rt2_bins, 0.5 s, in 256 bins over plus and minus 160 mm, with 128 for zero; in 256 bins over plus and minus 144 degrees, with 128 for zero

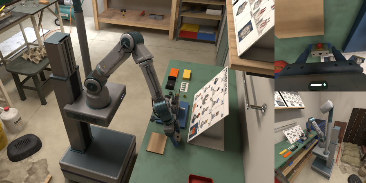R 593 -158 29, 42 2 -91, -3 100 1, 79. Base. Camera 621 -967 987, -23 74 -63, 96 30 0

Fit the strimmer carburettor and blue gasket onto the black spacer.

0 131 128 122 128 128 128 72 128 128 128
